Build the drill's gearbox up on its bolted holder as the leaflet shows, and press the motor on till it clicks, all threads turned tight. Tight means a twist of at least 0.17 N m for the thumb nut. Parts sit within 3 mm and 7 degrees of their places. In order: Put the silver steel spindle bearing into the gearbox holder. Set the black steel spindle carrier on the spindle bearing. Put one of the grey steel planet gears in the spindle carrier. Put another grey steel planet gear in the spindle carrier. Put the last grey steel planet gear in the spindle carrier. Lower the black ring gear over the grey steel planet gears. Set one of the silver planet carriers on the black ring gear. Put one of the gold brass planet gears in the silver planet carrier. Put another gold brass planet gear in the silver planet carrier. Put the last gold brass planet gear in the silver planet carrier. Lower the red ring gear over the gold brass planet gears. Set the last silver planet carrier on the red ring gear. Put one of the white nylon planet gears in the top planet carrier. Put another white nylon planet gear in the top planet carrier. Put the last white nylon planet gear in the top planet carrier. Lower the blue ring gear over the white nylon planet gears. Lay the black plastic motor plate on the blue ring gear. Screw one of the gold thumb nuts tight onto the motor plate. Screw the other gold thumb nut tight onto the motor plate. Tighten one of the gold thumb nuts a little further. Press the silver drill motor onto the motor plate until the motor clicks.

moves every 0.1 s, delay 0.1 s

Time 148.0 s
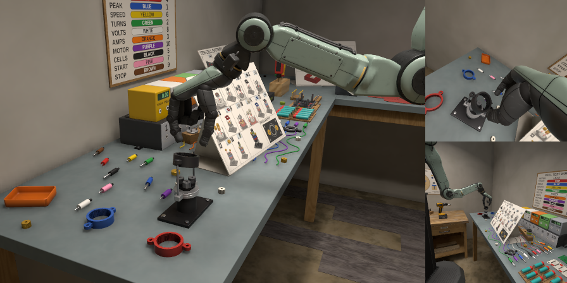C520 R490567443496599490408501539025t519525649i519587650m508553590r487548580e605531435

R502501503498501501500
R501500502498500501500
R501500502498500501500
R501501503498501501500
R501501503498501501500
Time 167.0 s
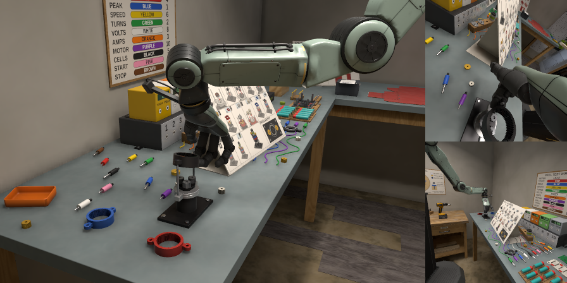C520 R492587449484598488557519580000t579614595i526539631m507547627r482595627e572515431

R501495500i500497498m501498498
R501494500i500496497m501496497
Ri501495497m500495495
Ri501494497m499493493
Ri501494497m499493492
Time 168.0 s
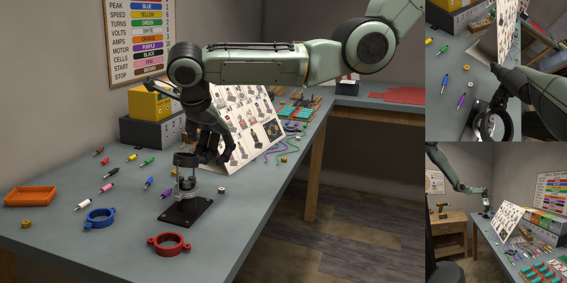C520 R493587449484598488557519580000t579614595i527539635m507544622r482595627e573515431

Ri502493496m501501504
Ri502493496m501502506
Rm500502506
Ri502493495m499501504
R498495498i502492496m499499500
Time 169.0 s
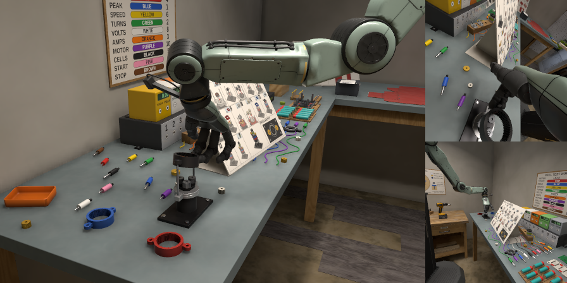C520 R492585449484598488557519580000t579614595i527541640m506546627r482595627e573515431

R498496498m502493491
R500498502i501493496m502494493
R501500506m502495495
R503502510i501495497m501498498
R504500512i501496498m500502502
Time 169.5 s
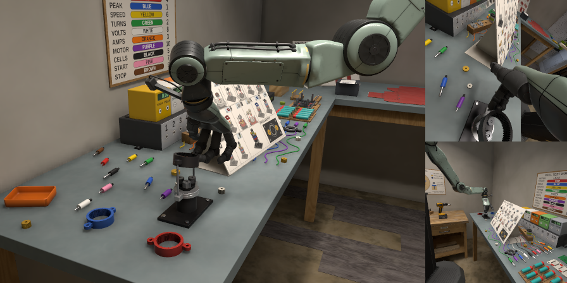C520 R493587451484598488557519580000t579614595i527535637m508542622r482595627e575516432

R504490511i501497499m499506505
R504479508500500500500
R503474504501497500500m499502502
R501475501501494499500
R499483499501489498500
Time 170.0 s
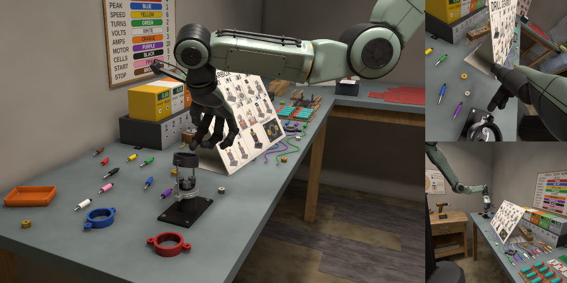C520 R495577455484598489554519582000t579614595i528532636m507547627r482595627e577518434

R498493497501485498500
R498498496502484499500
R498497495502483499500
R498496495502483499500
R498497495502484499500
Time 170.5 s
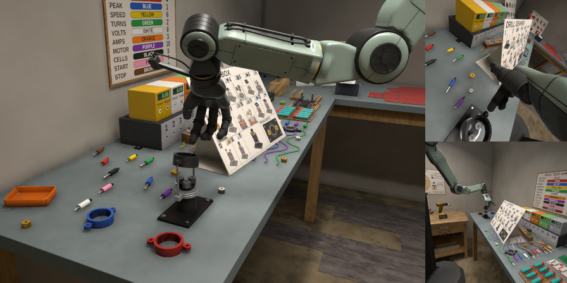C520 R494573453491599488526514596000t579614595i528532636m507546626r482595627e581521432

R497498495502484500500
R497497495501483500500
R498497495501483500500
R498497495502484500500
R498496495502484500500
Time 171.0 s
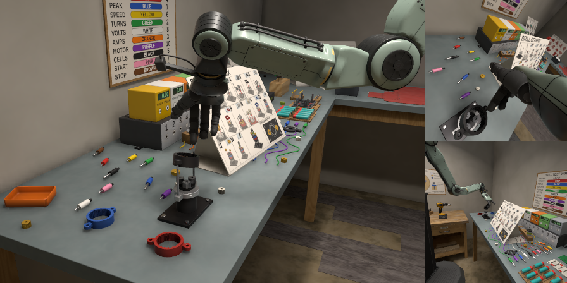C520 R493572450495599488497512599000t579614595i528532636m507546626r482595627e586523431

R498497495502484500500
R497497495502484501500
R497496495502484501500
R499497495502484500500
R498497495502483500500
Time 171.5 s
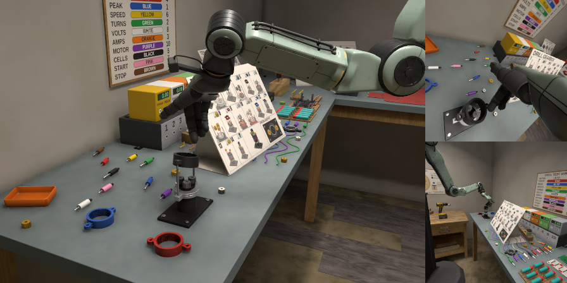C520 R492570448498600492466507594000t579614595i528532636m507546626r482595627e591526431

R498497495501483501500
R498497496501484501500
R498497495502484502500
R498497495502484502500
R499497495501484501500
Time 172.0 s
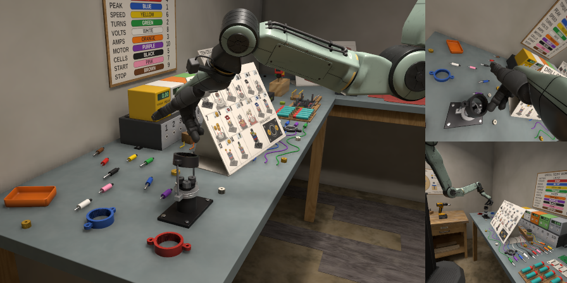C520 R490568445499600495438503578000t579614595i528532636m507546626r482595627e597528431

R498496496501483501500
R498497496501483502500
R498497495501484502500
R499497495501484501500
R499497495501484502500
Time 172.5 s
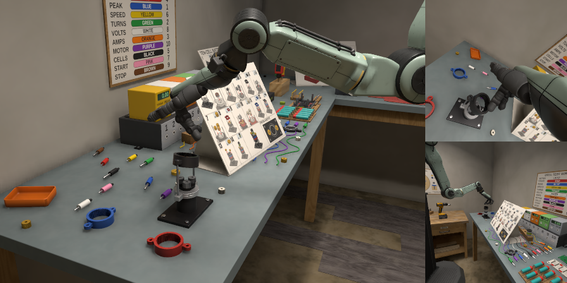C520 R489566442498600497416500554000t579614595i528532636m507546626r482595627e601530433

R498497496501485502500
R498497496501486502500
R499498497500489501500
R500499498500492501500
hold
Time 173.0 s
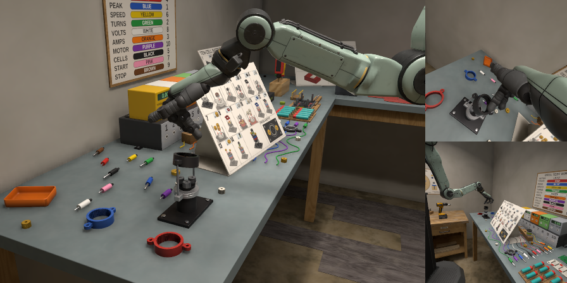C520 R488565440496600499404496529000t579614595i528532636m507546626r482595627e604530434

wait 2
Rt502498502i499504503
Rt513474517i496523512m500510508r500494499
Rt507438540i496559519m499532520r501476489
Rt474405550i500577512m500556523r503460471
Rt432398536i505568501m501561514r504463459
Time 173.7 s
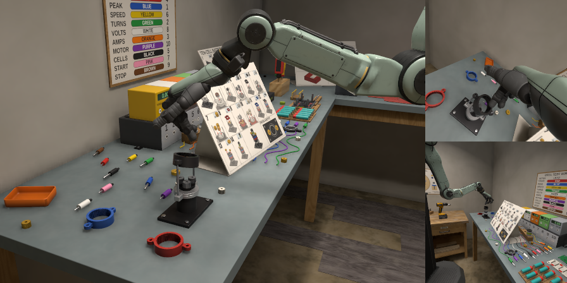C520 R488565440496600499404496529000t591591612i524556648m507557635r483586624e604530434

Rt440431516i507538495m502542505r503478466
Rt459464499i505521495m502527499
Rt486487496r500498493
Rt492495498i501507498r500499497
R500500499t496505501i500499500m500494500
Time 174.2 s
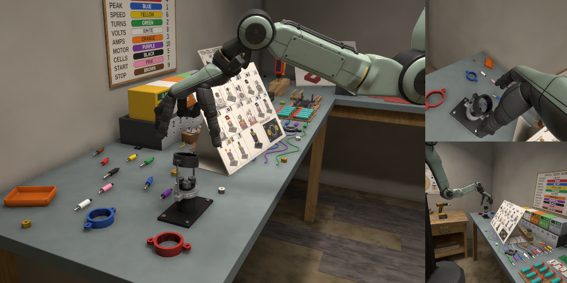C520 R488565440496600499404496529113t523489648i530621651m508623650r486549581e604530434

R499502498t498510501i500495500m500489500
R499504497t499513501i500490500m500488500
R499504497t500512500i500490499m500489500
R499504497t500511500i500491499m500490500
R498504497t500505500i500496500m500495500
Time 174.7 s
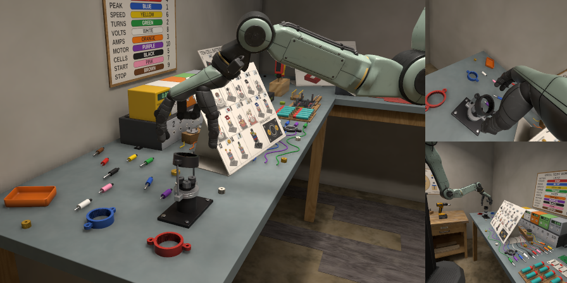C520 R488566439496600499404496529088t520503649i530611650m508610650r486548580e604530434

R498504498t500504500i500496500m500495500
R499504498t500503500m500499500
R499504497t500514500i500492501m500493500r500500498
R499504497t500501500i500498500m500499500r501500500
R499502498t500505500i500496500m500496500r501500500
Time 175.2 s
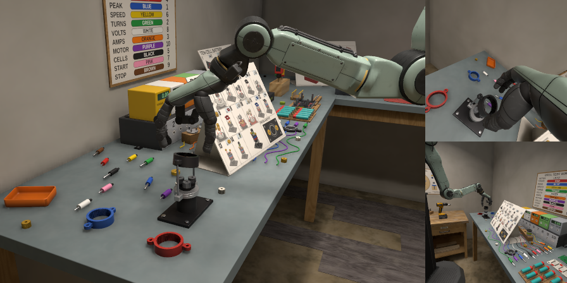C520 R487569437496600499404496529070t520514649i530603650m508602650r486548579e604530433

R500501499t500494500i500501500m500502500r500500501
hold
hold
hold
R500506500
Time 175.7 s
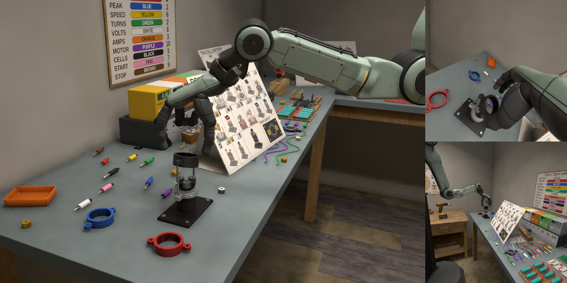C520 R487569437496600499404496529075t520509649i530603650m508603650r487548579e604530433

R500512500500499499500
R500514501
R500512501
R500511500
R500510500
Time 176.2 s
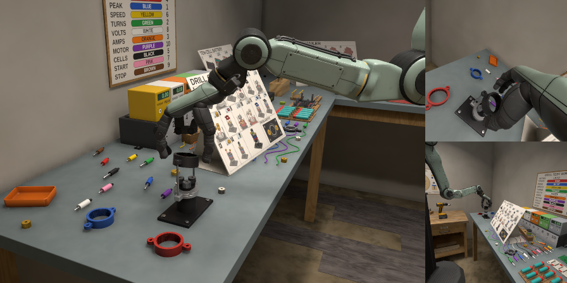C520 R487575437497600499404497528075t520509649i530603650m508603650r487548579e604530433

hold
R501502500
hold
hold
Rt500501500m500498500
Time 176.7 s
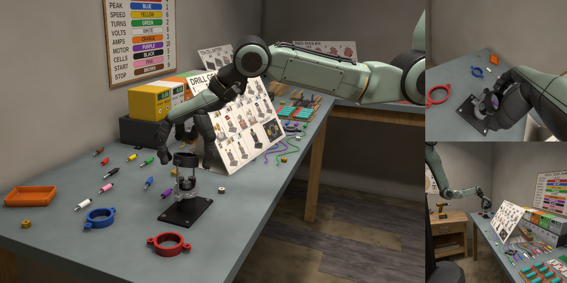C520 R487578437497600499404497528075t520509649i530603650m508603650r487548579e605531433

Rt500505500i500497500m500495500
hold
Rm500495500
Rt500504500i500497500m500495500
Ri500497500m500495500
Rt500503500i500497500m500495500
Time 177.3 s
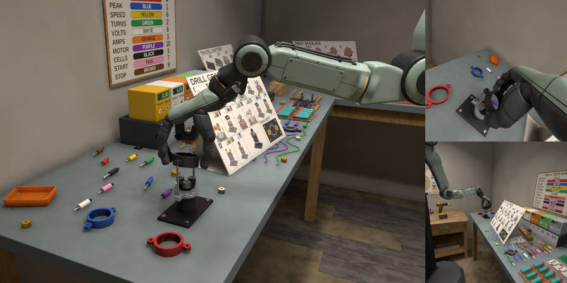C520 R487578437497600499404497528063t520515649i530600650m508596650r487548579e605531433

Rt500503500i500496500m500495500
Rt500504500i500496500m500495500
Ri500495500m500499500
R500500500t500504500i500494500
Rt500499500i500494500
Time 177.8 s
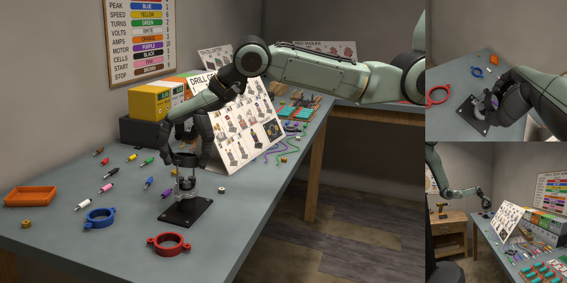C520 R487578437497600499404497528054t520519649i530594650m508592650r487548579e605531433

Ri500494500
Rt500508499i500496499m500496499
Rt501524495i499488497m499488497r500501497
Rt503538490i498481496m499482495r500500496
R500499500501500500500t503541488i498479495m499481494
R500499499504500499500t504541488i498478495m500480494r500500497
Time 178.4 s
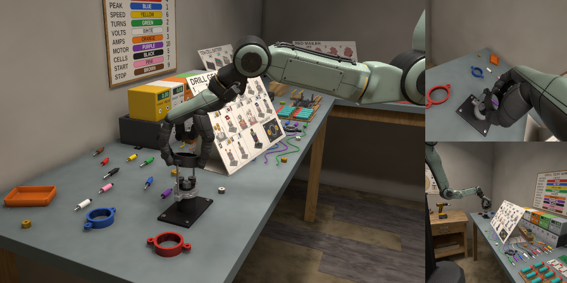C520 R487578437497600499404497528049t520522648i531590650m508590650r487549576e605531433

R499499499507500497500r500500497
R499499498508500496500r500500497
R499498498508500496500r500501497
R499496499506500497500r500501497
R500494499
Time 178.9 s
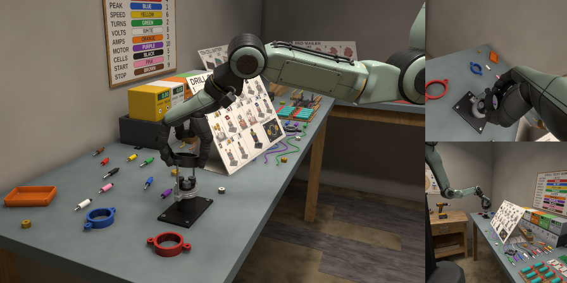C520 R487578437502599511404499528049t520521649i531589650m508589650r487549572e602530432

R500492499501500500500m499480493r500501497
R500491500
hold
Rr500501498
hold
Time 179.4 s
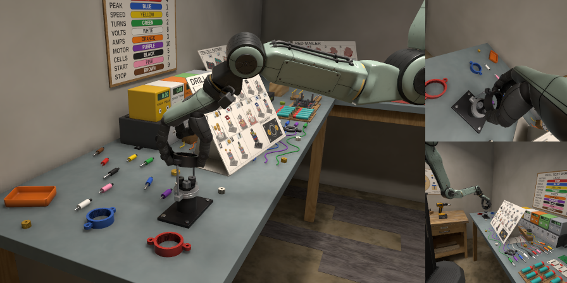C520 R487577437502599513404499528048t520521649i531589650m507589650r486550569e602530431

hold
R500490499
R500489499
hold
hold
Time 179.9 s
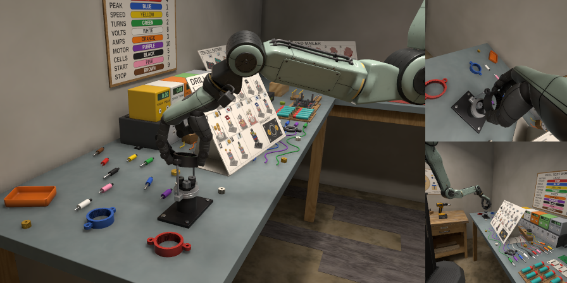C520 R487576437503599513404499528048t520521649i532589650m507589650r486551567e601530431

R501489499
R501488499
hold
hold
R501490500
R501489500
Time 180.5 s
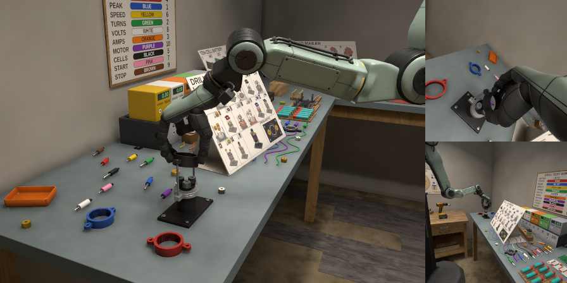C520 R487575437502599513404499527048t520521649i532588650m507589650r486551567e601530431

hold
hold
R501495499
R501499499
hold
hold
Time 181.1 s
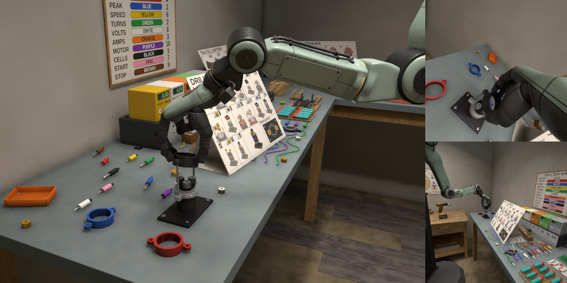C520 R487575437502599513404498528048t520521649i532588650m507590650r486551567e601529431

hold
Rt501522496i499490498m500490497
Rt500501500i500501500m500500501
Rt500499500m500501500
Ri500501500
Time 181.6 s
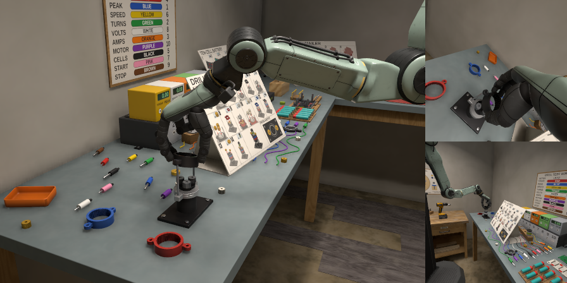C520 R486574437502599513404498528051t520519649i532588650m507590651r486551567e601529431

Rt500501500i500501500m500501499
Rt500500499i500502500
Rt500496500i500505500m500505500r500500501
Rt500494499i499508500m501508499r500498506
Rt500496500i499506500
Rt500499500m501502499r500499506
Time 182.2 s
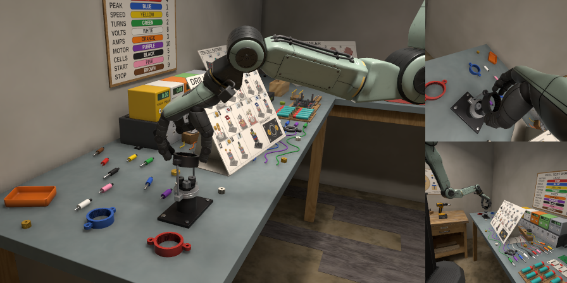C520 R487574437502599513404498528063t520514649i531595650m507598650r487550570e601529431

Rt500502500m501498500r500499507
Rr500499506
hold
Rr500500502
R500501501497501501500
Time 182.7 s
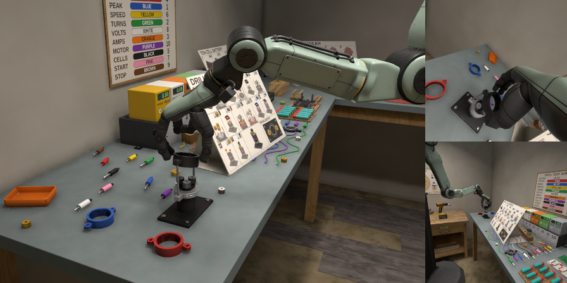C520 R487574437502599513404499528063t520515648i531597650m508597650r487548579e601529431

R500502503491501502500
R501503504486501504500
R501503504485501504500
R501503504485501504500
R501503503485501504500
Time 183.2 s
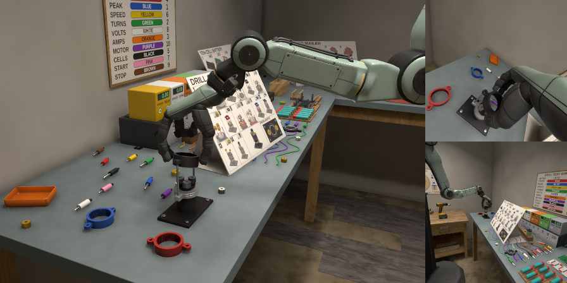C520 R487576437497599489405500530062t520515648i531597650m508597650r487548580e604530435

R501503502489501504500
R500502502495501502500
hold
hold
hold
Rt499504500i500496500m500497500
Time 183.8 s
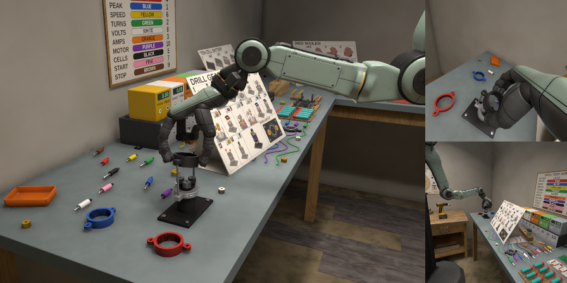C520 R487577438493598479405500531062t520515648i531597650m508597650r487548580e606531436

Rt499505500i500495500m500495500
Ri500495500m500495500
Rt500499500i500495500m500495500
Rt500499500i500495500m500495500
Ri500499500m500495500
Rt501515498i499494499m500494498r500500499
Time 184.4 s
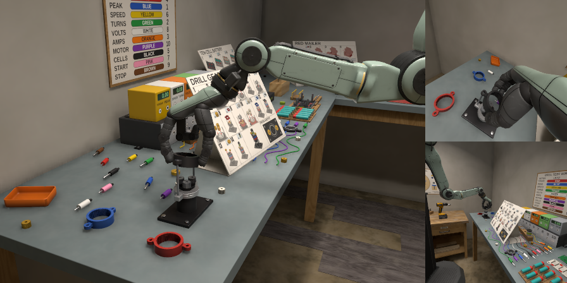C520 R487577438493598479405500531054t519517649i531590650m508590650r487548580e606531436

Rt502530494i499487497m499488496r500500496
Rt504542489i498481496m499482494
R500499500i498481496m499482494r500500496
R500499500t504541489i498479495m499480494r500500497
Rr500500497
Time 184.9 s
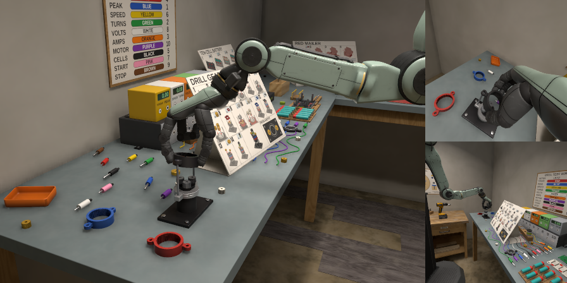C520 R487577438493598479405500531049t519521648i531589650m508589649r487549575e606531436

Rr500501497
Rm500480493r500501497
hold
Rr500501497
hold
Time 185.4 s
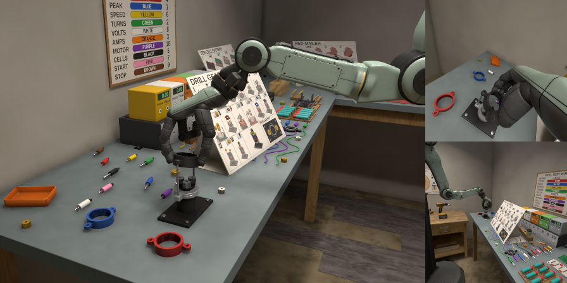C520 R487577438493598479405500531048t519521649i532588650m508589650r487550570e606531436

hold
R500499499503500499500r500501498
R499498498507500497500
R499497498508500496500
R499497499507500495500
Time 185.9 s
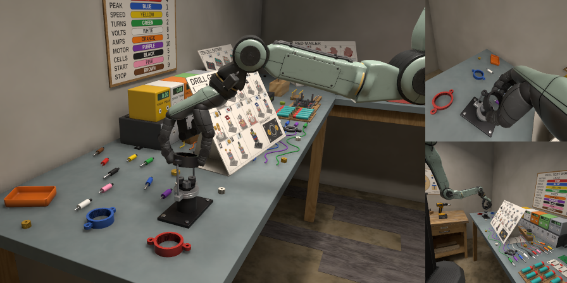C520 R487577437497599487405501531048t519521649i532588650m508589650r486551567e604530435

R498497500502499492500
R498498501497498489500
R499498501497499492500
hold
R502498499503501504500
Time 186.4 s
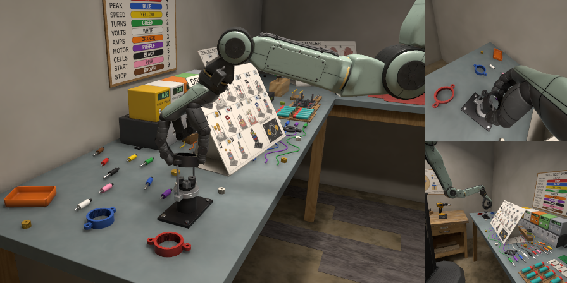C520 R486577438508599487405512529048t518520649i532587649m508588649r486551567e597528435

R503498499505501510500t505542488m500481494r500501500
R503498499506501512500
R503498499506502511500
R502498499503501506500
hold
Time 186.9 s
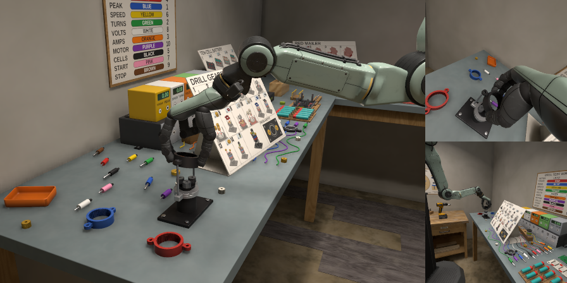C520 R487576437491599496405492532048t519521649i532588650m508589651r486552567e607531434

R498499501498499496500
R497499501496499491500
R497499501495499488500
R497499501494498488500
R498499501496499492500
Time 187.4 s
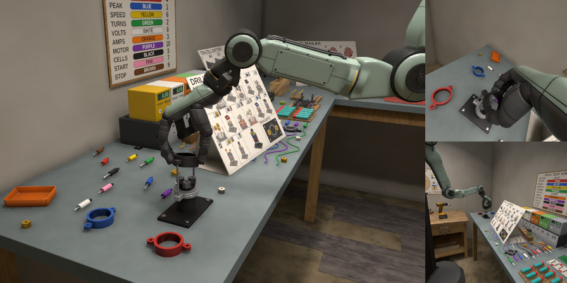C520 R486576438507599488405510529048t519520649i532587649m508588650r486552567e598528435

R500499500499500497500t506542487i496480495
R502499499503501504500
R503499499505501510500
R504499499505502512500
R503499499505502511500
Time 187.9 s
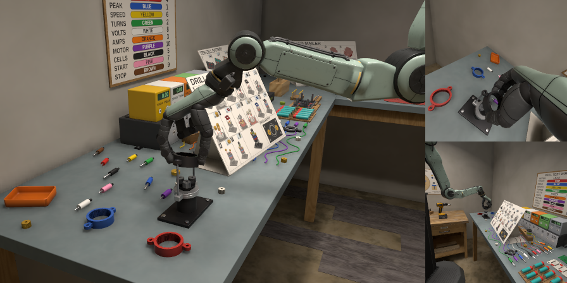C520 R487576437495600493405497531048t519521649i531588650m508589650r486552567e605531434

R501499499503501506500
hold
R498499501498500496500t506540488m499479492
R497499501496499492500
R498499501498499494500
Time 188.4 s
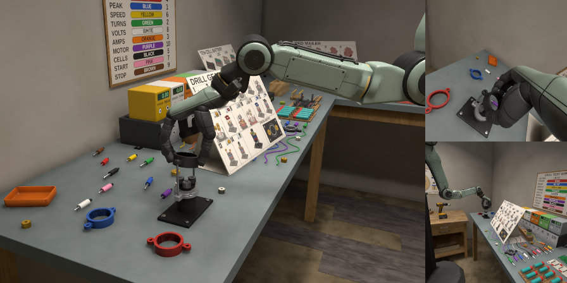C520 R487576437497600492405500530048t519521648i531588650m508589650r486552567e604530434

hold
R500499500500501500500
hold
hold
R500499499504500498500
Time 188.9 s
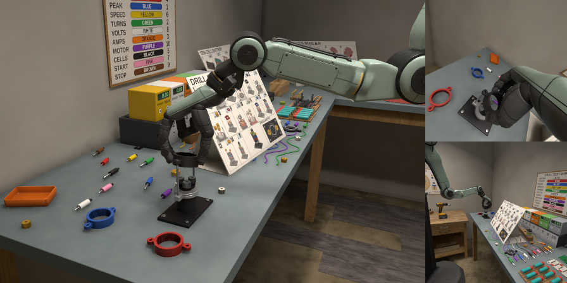C520 R487576437498600492405501530048t519521648i531588650m507589650r486552567e603530434

R499498498507500496500
R499497498508501496500
R500496498508501496500
hold
R500497500
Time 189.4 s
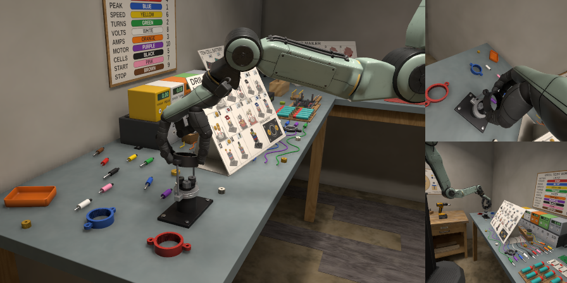C520 R487576437504600504405503531048t519521648i531588650m507589650r486552567e600529432

hold
hold
R500498500t503521496i498489498m500489497
R500499500t499500500i500499500m500499500
Rt500499500i500501500m500501500
hold
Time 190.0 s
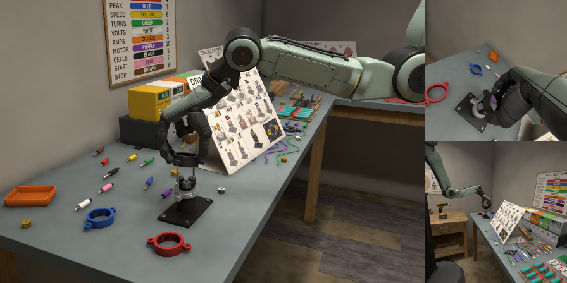C520 R486576437504600504405503531051t518519649i531589650m507589651r486552567e600529433

R501500500501500499500t500501500i500501500m500501500
R501501500500500500500t501500500i500501500m500501500
R501503500497501501500t500497500i500505500m500505500r500500501
R501506501494502502500t501494499i499510500m500509499r500498505
R501508502493502502500t501494500i499510500r500499506
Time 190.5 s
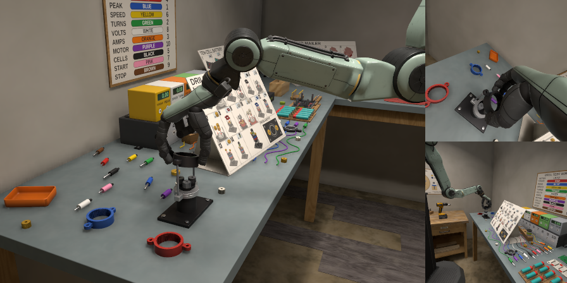C520 R487577437503600500405503532060t519515649i531595650m507595650r487552569e601529433

R501508501492502503500t501497500i500505500m501504499r500499506
R502507501492502503500i500499500r500499506
R502506501493502502500t500501500i500498500r500498505
R500503501496502502500t500501500r500498505
R500501500t500501500
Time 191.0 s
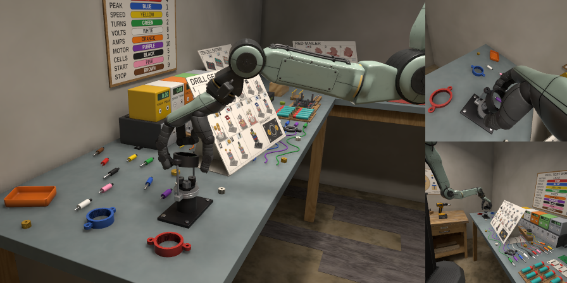C520 R487580437498599487406503535067t520513648i531598650m508599649r487549578e603530435

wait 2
Rt500502500i500498500m500499500
Rt500505500i500495500m500495500
Rt500505500i500495500
Rt500505500i500495500m500495500
Rt500504500i500495500m500495500
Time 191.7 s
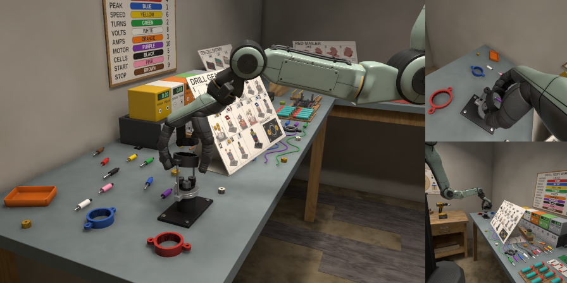C520 R487581437498599487406503535058t520517649i531594650m508595650r487548580e604530435

Rt500504500i500495500m500495500
Rt500504500i500495500m500496500
Rt500499500i500495500m500496500
Rt500506499i500497499
Rt501522496i499490498m499491497r500500497
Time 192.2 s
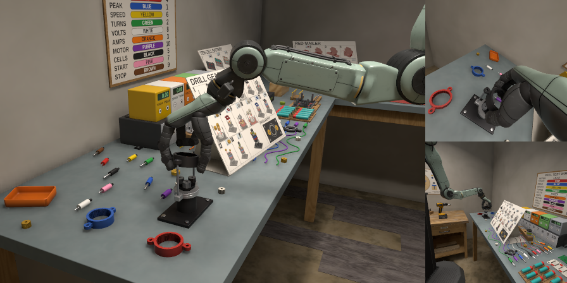C520 R487581437498599487406503535050t520519649i531588650m508589650r487548580e604530435

Rt503537490i498484496m499485495r500500496
Rt504540489i498482496m499483494
Rt504539488i498479495m500483495r500500496
R497495502500500501500t504537488i498479495m500485495
R497493503i497480495m500487496r500500497
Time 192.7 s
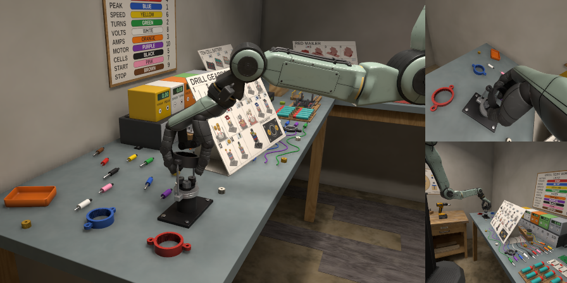C520 R488582436500599487406504535034t519529647i531584649m508581647r487548575e604530434

Rt505536488m500490497r500501497
hold
Rr500501497
hold
Rr500501497
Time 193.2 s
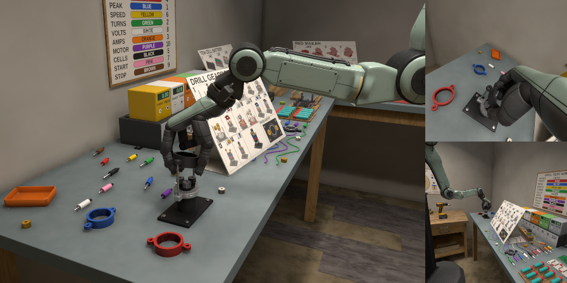C520 R488582436500599486406505534032t519529648i531582649m508578648r487549571e604530435

hold
hold
R497491503r500502499
R497489503500501502500
R497487504498500498500
